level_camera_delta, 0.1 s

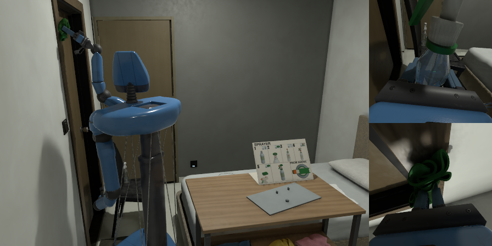R -765 -143 1798, -77 -59 -25, 30 0 -95, 13. L -615 1101 1894, 11 18 98, 99 1 -11, 56. Base. Camera 1735, -1 27 96, 100 2 0

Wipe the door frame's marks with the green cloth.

R492544498501500496495 L497501500500500499489 B500500500
